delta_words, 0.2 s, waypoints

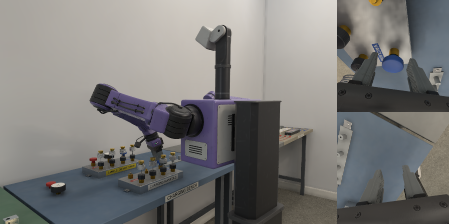R 257 224 1502, 0 100 0, 100 0 -9, 38. L -42 331 1254, 31 94 12, -43 3 90, 58. Base. Camera 405, 0 6 100, 100 0 0

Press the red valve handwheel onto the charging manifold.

R right 0 L left 1 up 13 tipleft 1 B500500500
